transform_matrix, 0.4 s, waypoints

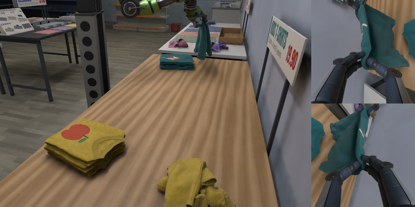R 614 -61 308, 62 56 -55, 55 18 81, 0, tips 0 -12 144, 12 3 146, -12 1 147. L 616 101 308, 62 -56 -55, -55 19 -81, 0, tips 0 14 144, 12 -3 147, -12 -2 145. Base. Camera 412 -1583 504, -5 89 -45, 100 6 0
right matrix: -0.558 0.554 0.618 0.614 0.806 0.181 0.564 -0.061 0.200 0.813 -0.547 0.308; gripper: 0.000; thumb: 0.000 -0.012 0.144; index: 0.012 0.003 0.146; middle: -0.012 0.001 0.147
left matrix: -0.559 -0.554 0.618 0.616 -0.806 0.186 -0.562 0.101 0.196 -0.812 -0.550 0.308; gripper: 0.000; thumb: 0.000 0.014 0.144; index: 0.012 -0.003 0.147; middle: -0.012 -0.002 0.145
base: 0.000 0.000 0.000

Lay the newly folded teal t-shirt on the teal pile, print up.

right matrix: -0.578 0.527 0.623 0.597 0.800 0.217 0.559 -0.062 0.160 0.822 -0.547 0.274; thumb: 0.000 0.019 0.125; index: 0.012 -0.022 0.131; middle: -0.012 -0.025 0.130
left matrix: -0.579 -0.530 0.619 0.597 -0.799 0.221 -0.559 0.101 0.159 -0.819 -0.551 0.274; thumb: 0.000 -0.016 0.126; index: 0.012 0.023 0.131; middle: -0.012 0.021 0.131
